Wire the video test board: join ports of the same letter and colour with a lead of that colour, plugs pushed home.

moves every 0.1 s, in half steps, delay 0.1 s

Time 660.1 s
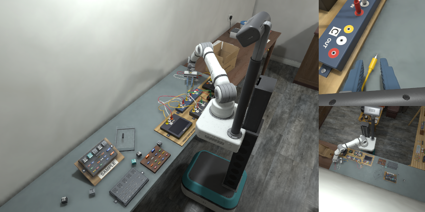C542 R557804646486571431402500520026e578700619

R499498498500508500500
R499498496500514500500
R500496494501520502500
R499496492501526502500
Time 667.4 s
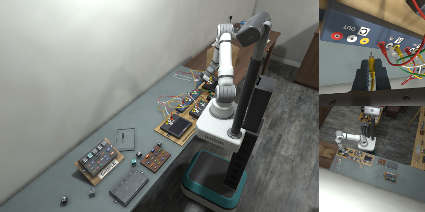C542 R568791624436575483504481402009e602661601

R484520497520476514500
R487518499518478513500
R491514499514484510500
R495508498508492505500
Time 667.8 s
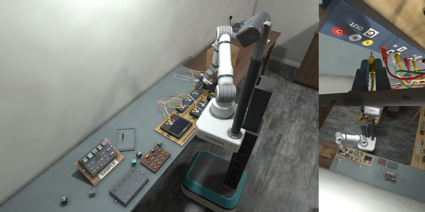C542 R565795624432571482522496402009e602665605

R497502499505496502500
hold
hold
hold
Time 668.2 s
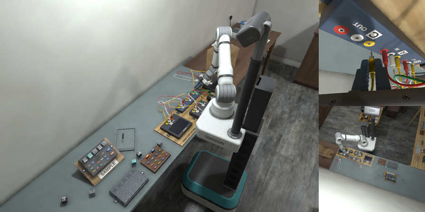C542 R564796623432571483524500403009e602666605

hold
R500500500
R500504500
R499510503
R499510503
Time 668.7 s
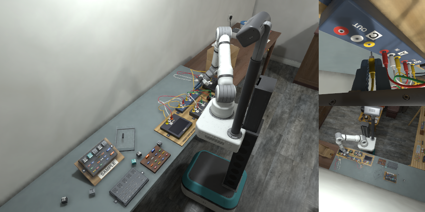C542 R564797624432571483524500403009e602667606

R499510503
R499508503
R498508501
R500510500
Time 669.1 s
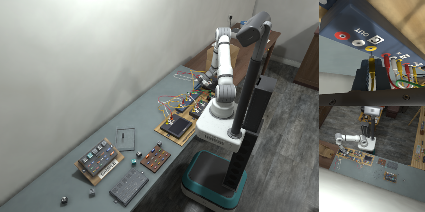C542 R564799624432571483524500403009e602668607

R500512500
R500512500
R500512500
R500516500
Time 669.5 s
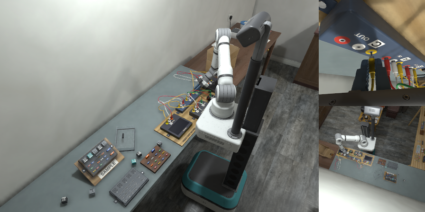C542 R564800624431570483524500403009e602670608

R497520499
R497520499
R497524499
R497528499
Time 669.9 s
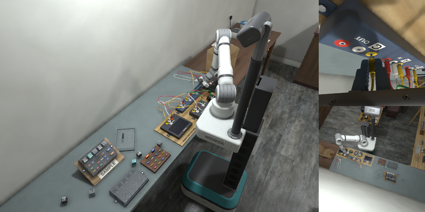C542 R564801624430569483524500403009e603672609

R496530500
hold
hold
hold
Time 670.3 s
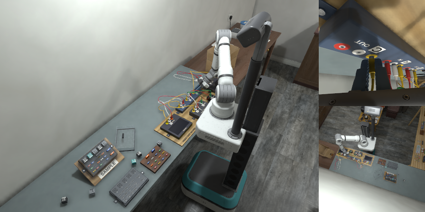C542 R564802624430569482524500403009e603673610

hold
hold
R497512499
R500504500500500494510
R500502500500500494509
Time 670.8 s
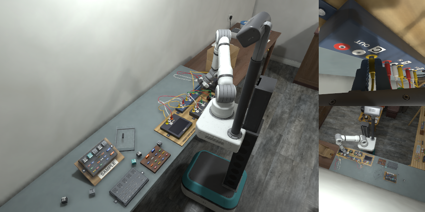C542 R564802624430570483524500403009e603672609

hold
hold
R502498499
R507492502500500500500
